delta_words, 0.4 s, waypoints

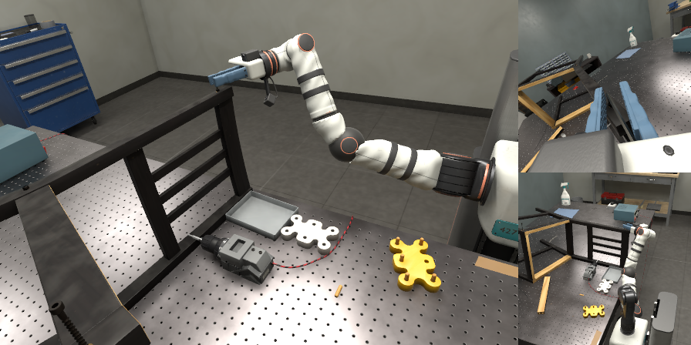R -125 273 801, -87 6 -48, -47 14 87, 25. Camera 627, -5 56 82, 100 10 0

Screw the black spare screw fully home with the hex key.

R right 1 up 1 near 1 tipaway 0
